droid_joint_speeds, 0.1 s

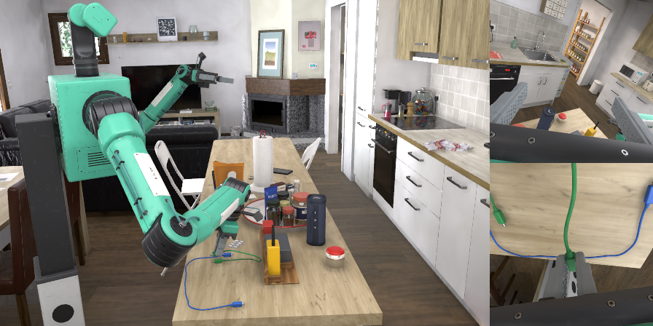R joints 5 55 -30 122 -115 94 55, 344 -293 127, -24 18 -96, -22 -97 -13, 12. L joints 41 43 -8 107 -72 62 -21, 614 239 606, 41 -91 -7, -89 -41 19, 110. Torso joints 919. Base. Camera -142 -1482 767, 43 86 -27, 89 -45 -3

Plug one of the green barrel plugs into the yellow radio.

[0.66, -0.33, -0.15, -0.02, 0.00, 0.37, -0.17, 1.00, 0.00, 0.00, 0.00, 0.00, 0.00, 0.00, 0.00, 0.00, 0.000, 0.000, 0.000, 0.00]
